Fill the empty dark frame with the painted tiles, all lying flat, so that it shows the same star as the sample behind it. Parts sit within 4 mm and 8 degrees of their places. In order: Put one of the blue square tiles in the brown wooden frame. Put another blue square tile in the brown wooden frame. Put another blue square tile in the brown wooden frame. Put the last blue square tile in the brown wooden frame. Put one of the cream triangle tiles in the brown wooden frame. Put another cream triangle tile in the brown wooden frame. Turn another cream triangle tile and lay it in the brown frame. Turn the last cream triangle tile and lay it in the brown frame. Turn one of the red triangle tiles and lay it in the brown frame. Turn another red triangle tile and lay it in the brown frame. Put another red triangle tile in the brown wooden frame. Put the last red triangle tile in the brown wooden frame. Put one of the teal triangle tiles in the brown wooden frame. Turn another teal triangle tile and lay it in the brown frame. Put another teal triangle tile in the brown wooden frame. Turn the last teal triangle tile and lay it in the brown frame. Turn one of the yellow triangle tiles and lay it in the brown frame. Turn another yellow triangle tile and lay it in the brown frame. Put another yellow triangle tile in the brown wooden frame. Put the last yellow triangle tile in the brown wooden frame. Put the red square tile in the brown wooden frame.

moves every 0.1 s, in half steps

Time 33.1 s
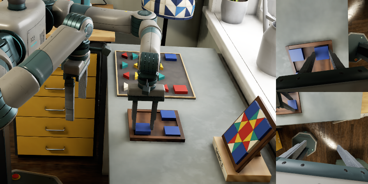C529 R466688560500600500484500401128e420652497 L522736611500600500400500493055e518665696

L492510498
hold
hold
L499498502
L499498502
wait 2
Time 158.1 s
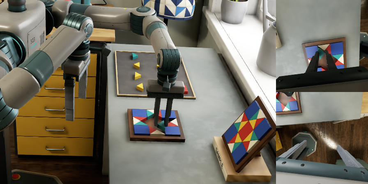C529 R466688560500600500484500401128e420653498 L539731612499600500400499494026e517660694

L498510503
L500516504
L500518504
L500516500499500497500
L499512497
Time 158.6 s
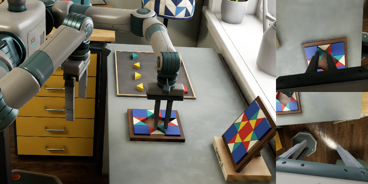C529 R466688560500600500484500401128e420653498 L539734612500600500400500494026e517662694

L500508496
L501504494500500500500
hold
hold
hold
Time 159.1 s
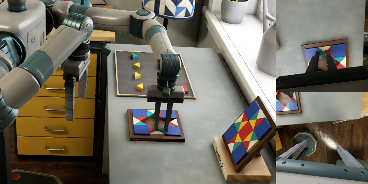C529 R466688560500600500484500401128e420653498 L540736611500600500400500494026e517663693

hold
L498498503500500500510
L498498503500500500508
hold
hold
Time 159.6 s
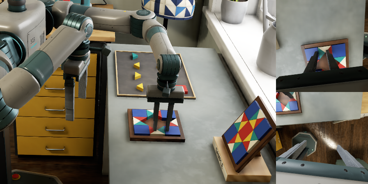C529 R466688560500600500484500401128e420653498 L540736611500600500400500494034e517663693

L499496502
L498488503
L498478508
L494470529
L491468558
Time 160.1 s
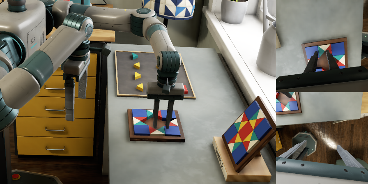C529 R466688560500600500484500401128e420653498 L539733613500600500400500494034e517662694

L486472592e515482591
L481476620500500500506e514480619
L478480636e510482633
L477484645e503488640
L478486648e496494645
